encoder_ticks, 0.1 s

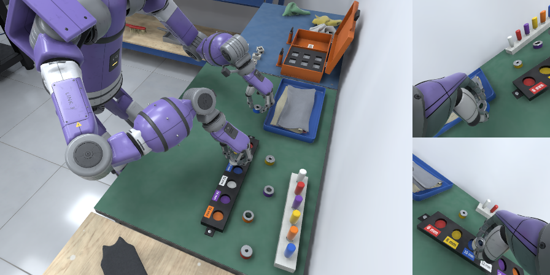R joints 73 41 -64 114 27 -81 63, 515 -116 71, 0 0 -100, 100 1 0, 23, tips 15 29 124, 23 67 125, 6 67 124, -10 43 56. L joints 49 25 -30 115 14 -90 37, 513 134 71, 0 0 -100, -100 -1 0, 23, tips 15 -29 124, 24 -66 125, 6 -67 125, -10 -43 55. Torso joints 437. Base. Camera 653 -641 731, -27 63 -73, 92 40 0
2877,2510,1324,3340,2356,1125,2763,23,15,29,124,23,67,125,6,67,124,-10,43,56,2603,2336,1707,3355,2205,1026,2465,23,15,-29,124,24,-66,125,6,-67,125,-10,-43,55,437,0,0,2048

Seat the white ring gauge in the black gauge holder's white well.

2877,2510,1324,3340,2357,1125,2763,8,16,40,121,23,62,124,6,61,123,-10,43,56,2603,2336,1708,3355,2205,1026,2465,8,16,-40,121,23,-61,124,6,-61,123,-10,-43,55,437,1,-31,2048
